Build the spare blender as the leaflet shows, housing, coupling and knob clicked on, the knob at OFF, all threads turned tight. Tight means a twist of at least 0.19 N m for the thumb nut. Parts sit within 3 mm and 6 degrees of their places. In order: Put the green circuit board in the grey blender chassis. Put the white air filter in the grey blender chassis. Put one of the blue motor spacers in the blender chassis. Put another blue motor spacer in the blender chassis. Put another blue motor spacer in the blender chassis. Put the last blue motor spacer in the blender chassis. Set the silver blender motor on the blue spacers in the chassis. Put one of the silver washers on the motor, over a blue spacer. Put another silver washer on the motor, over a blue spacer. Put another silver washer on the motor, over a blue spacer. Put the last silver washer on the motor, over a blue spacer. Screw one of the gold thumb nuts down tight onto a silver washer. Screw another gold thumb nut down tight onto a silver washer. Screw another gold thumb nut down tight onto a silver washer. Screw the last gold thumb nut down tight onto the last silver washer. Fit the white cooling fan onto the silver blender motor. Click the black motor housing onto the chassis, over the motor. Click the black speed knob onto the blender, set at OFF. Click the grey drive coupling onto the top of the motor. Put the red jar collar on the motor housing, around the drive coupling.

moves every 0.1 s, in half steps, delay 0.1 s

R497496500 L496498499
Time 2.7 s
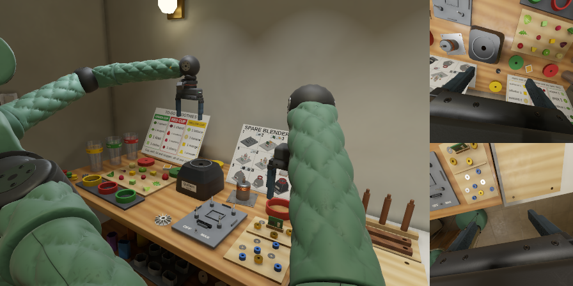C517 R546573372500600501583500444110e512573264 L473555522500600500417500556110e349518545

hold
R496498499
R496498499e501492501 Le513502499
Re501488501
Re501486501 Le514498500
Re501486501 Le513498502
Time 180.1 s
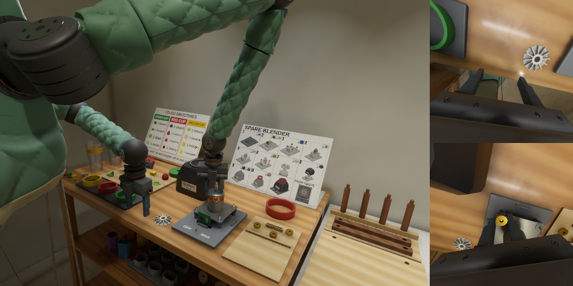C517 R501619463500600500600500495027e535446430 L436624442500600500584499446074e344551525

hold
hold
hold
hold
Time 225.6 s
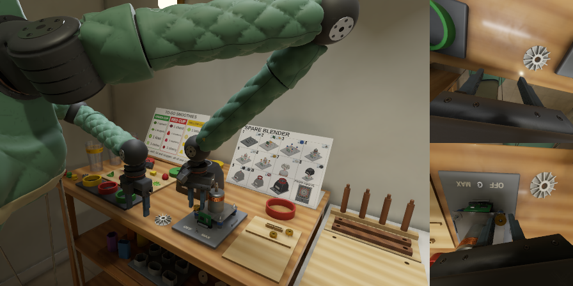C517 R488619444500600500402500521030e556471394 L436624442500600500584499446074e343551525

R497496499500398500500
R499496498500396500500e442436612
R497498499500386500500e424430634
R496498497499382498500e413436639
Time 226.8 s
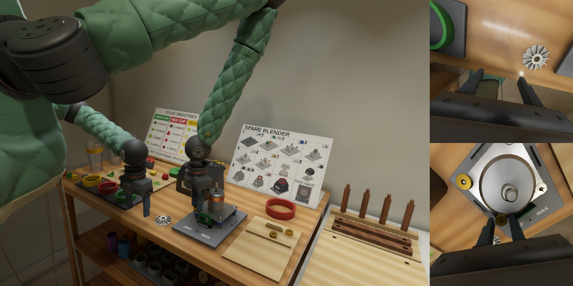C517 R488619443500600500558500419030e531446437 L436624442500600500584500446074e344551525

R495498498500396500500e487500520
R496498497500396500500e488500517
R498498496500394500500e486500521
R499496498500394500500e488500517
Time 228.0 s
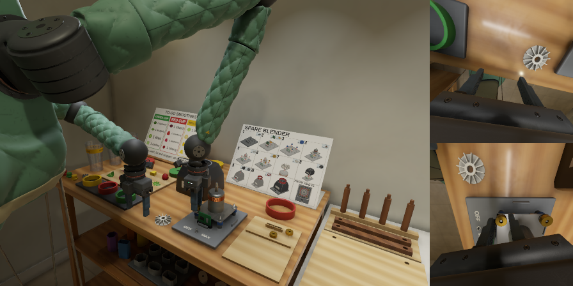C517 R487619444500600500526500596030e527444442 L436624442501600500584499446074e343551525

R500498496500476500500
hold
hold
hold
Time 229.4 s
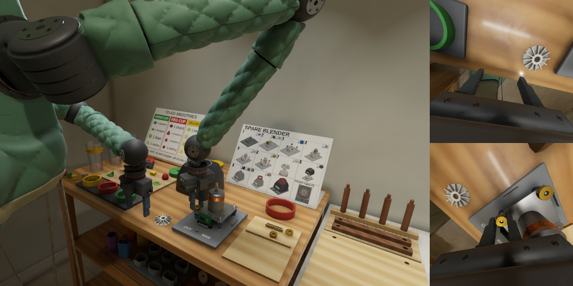C517 R488619443500600500588500547023e548458412 L436624442500600500584499446074e343551525

R496496500502604499500
R496496500502610499500e536576411
R496496500503614501500
R496496500503618501500
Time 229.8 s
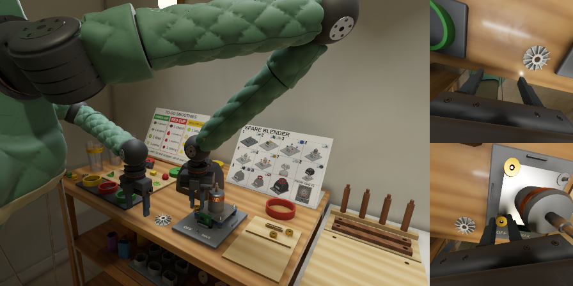C517 R488619443501600500596499472023e557472392 L436624442500600500584499446074e343551525

R495496498503618501500
R493496499503618501500
R494496501503618501500
R494496501503616501500
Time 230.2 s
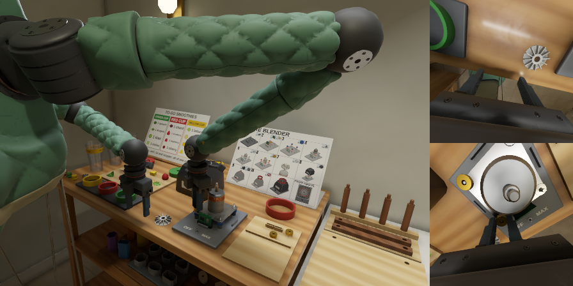C517 R488619443501600500541499409023e561486377 L436624442500600500584499446074e343551525

R492496502503616501500
R492496502503614501500
R492496502503604501500e502502499
R493496504503584501500e499476525
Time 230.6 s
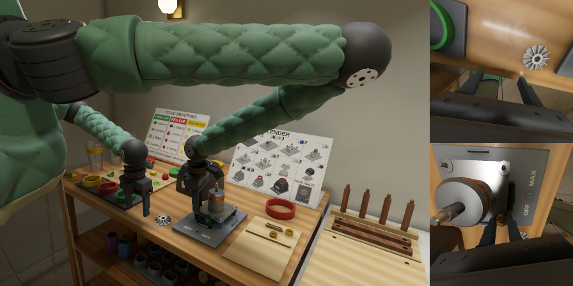C517 R488619443501600499460499408023e561493371 L436624442500600500584499446074e343551525

R493496504503568501500e495458545
R493496504503560501500e495460543
R495496503503548501500e495468534
R495496503503534501500e496476524
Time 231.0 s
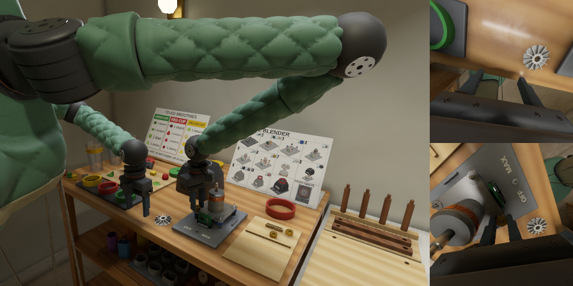C517 R488619443500600499418500442023e561487377 L436624442501600500584499446074e343551525

R497498499500496500500e501502502
Re502512495
hold
hold
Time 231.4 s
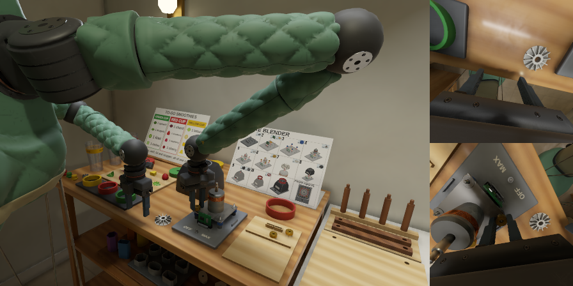C517 R488619443500600499414500448023e561486377 L436624442501600500584499446074e343551525

hold
R497498499500508500500e497486521
R497498499500514500500e497472530
R497498499500514500500
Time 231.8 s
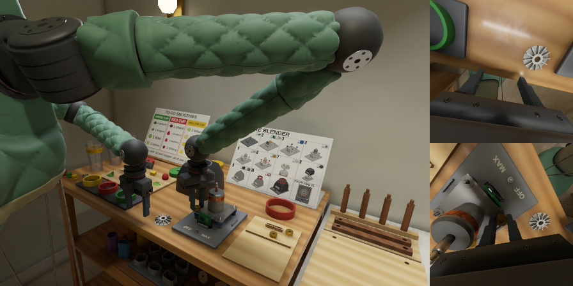C517 R488619443500600499413499451023e560485378 L436624442500600500584499446074e343551525

Re498492514
hold
hold
R498498496502502499510
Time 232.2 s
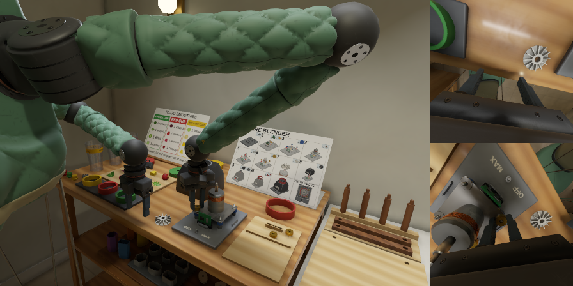C517 R488619443500600499411499454023e560482380 L436624442500600500584499446074e343551525

hold
hold
hold
R497494499
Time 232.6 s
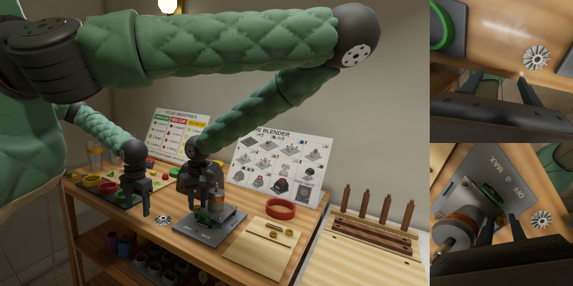C517 R488619443500600499411500454033e560483380 L436624442500600500584499446074e343551525

R497484499
R497468499
R498446496
R501426497500498500500
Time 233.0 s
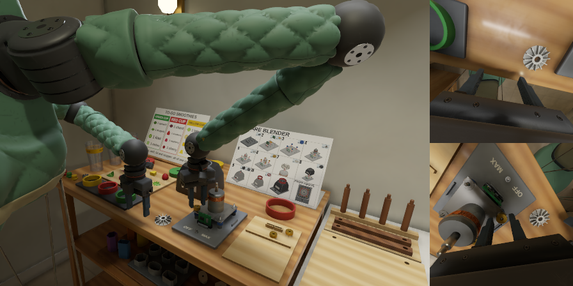C517 R488615443500600499411500455033e560482377 L436624442500600500584499446074e343551525

R504422496e499508422
R509426496499496498500e501552399
R513432494499494498500e498586387
R517440494500492500503e488608394
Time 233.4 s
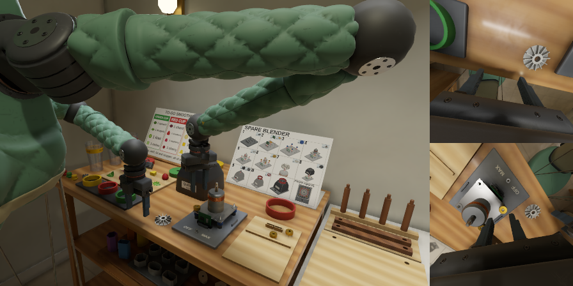C517 R489600442500600499412500453033e560486358 L436624442501600500584499446074e343551525

R521452494500492500500e481614409
R525462492500490500500e475610423
R527466491499490498500e475592441
R527466491499490498500e478568455
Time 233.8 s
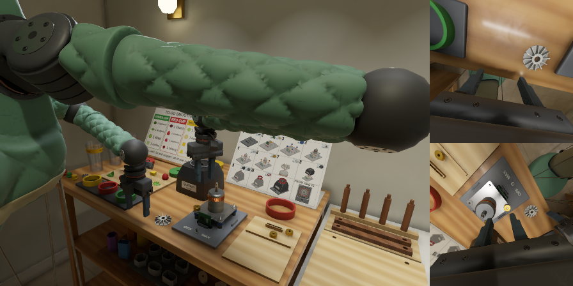C517 R494590442500600500415500447036e556513336 L436624442500600500584499446074e343551525

R541466489499484498500e473564451
R572472482500474500500
R596482477500466500500
R607492473499462498500
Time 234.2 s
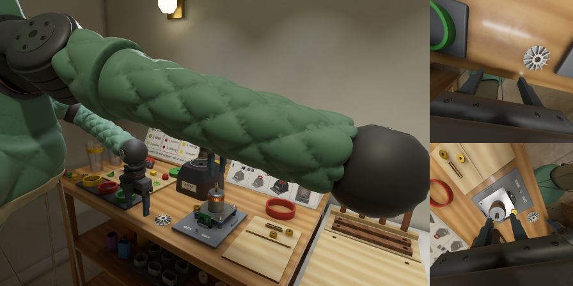C517 R506584439500600500424499435036e549530322 L436624442501600500584499446074e343551525

R610496474501460497500
R607498478501460497500e476516461
R609498477499458498500e483504470
R611496476499458498500e488498477
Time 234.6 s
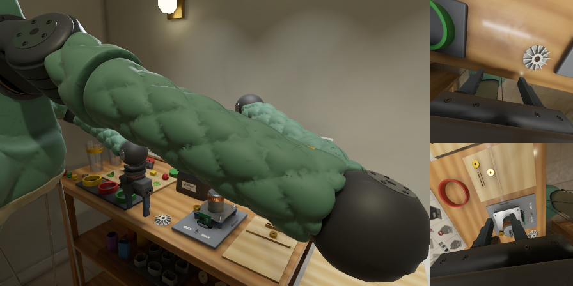C517 R529584434500600500446500416036e540541310 L436624442500600500584499446074e343551525

R607502476499462498500
R603512478501462497500
R597534479502464499500
R579562483500470500500
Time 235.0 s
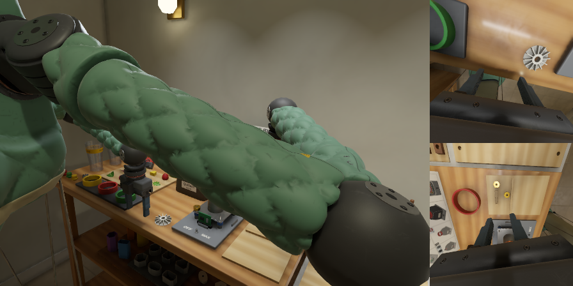C517 R552586429500600500472500404036e537542305 L436624442501600500584499446074e343551525

R559582489499478498500
R538594492501486497500
R520592495501492497500e510492511
R509586496
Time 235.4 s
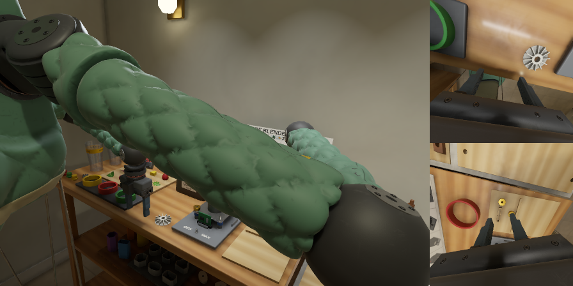C517 R564604427500600500485500401036e536542304 L436624442500600500584499446074e343551525

R504570498
R499556498502498499500
R497540499
R496526497500500500500
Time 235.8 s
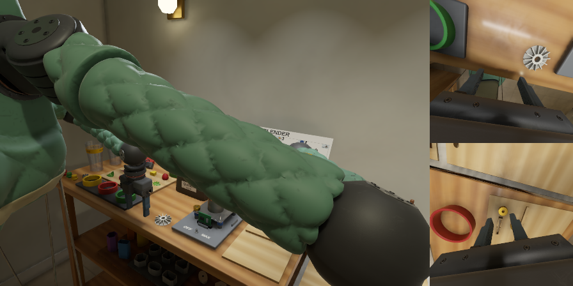C517 R565619427500600500488500401036e537542305 L436624442500600500584499446074e343551525

R497512499
hold
hold
hold
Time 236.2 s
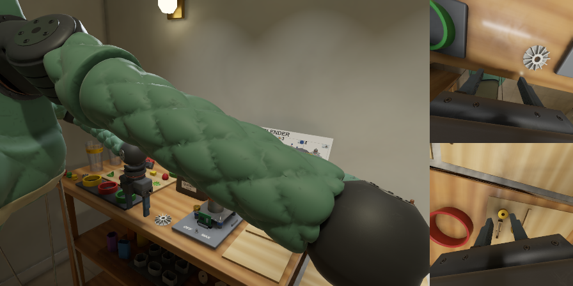C517 R565622427500600500487500401036e537542306 L436624442500600500584499446074e343551525

hold
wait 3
R497504495500490500500
R498514492500482500500
R501524493500484500500
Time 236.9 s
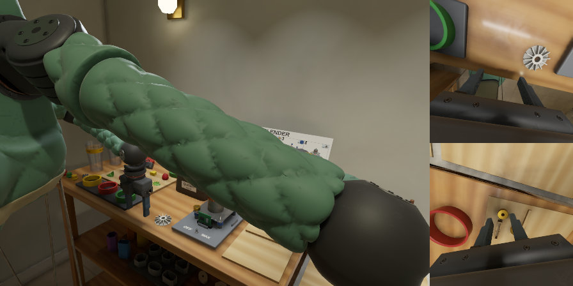C517 R565623427500600500492500400036e537542305 L436624442500600500584499446074e343551525

R500528496500490500500
R498522496500494500500
R496512497
R496504497
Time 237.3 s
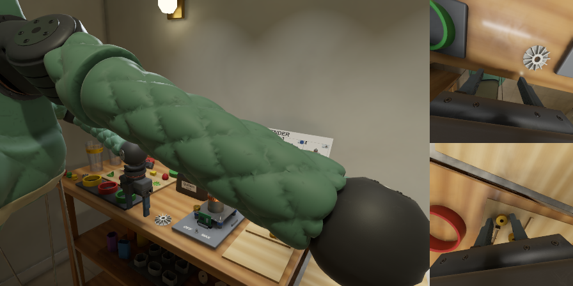C517 R565629426500600500499500400036e538541306 L436624442500600500584499446074e343551525

hold
hold
R497496499500500500482
hold
hold
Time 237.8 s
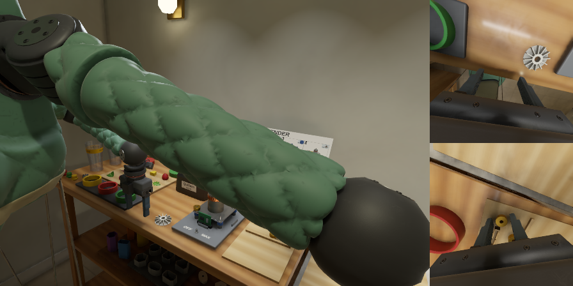C517 R565629426500600500499500400026e538542306 L436624442500600500584499446074e343551525

hold
hold
R497496499502500499494
hold
hold
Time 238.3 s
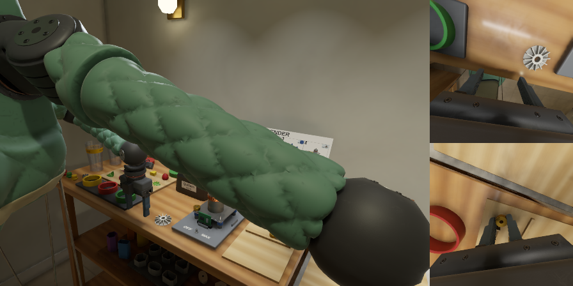C517 R565629426500600501499501400023e538542306 L436624442500600500584499446074e343551525

R496482497
R493466499500496500500
R478450509499482498500
R459442520499464498500
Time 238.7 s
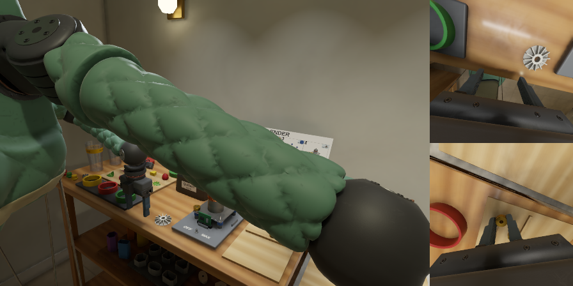C517 R565625426500600501501501400023e537541305 L436624442500600500584499446074e343551525

R433450536498442501500
R415464544498424501500
R408474548500416500500
R405476547501414502500
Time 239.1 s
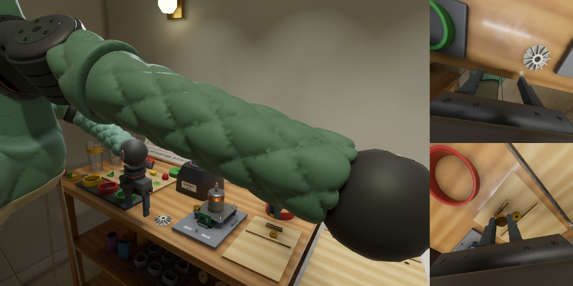C517 R550617434501600500545499411023e542534310 L436624442500600500584499446074e342551525

R407476546501416502500
R407476546500416500500e554410596
R414476543500424500500
R425480537500434500500
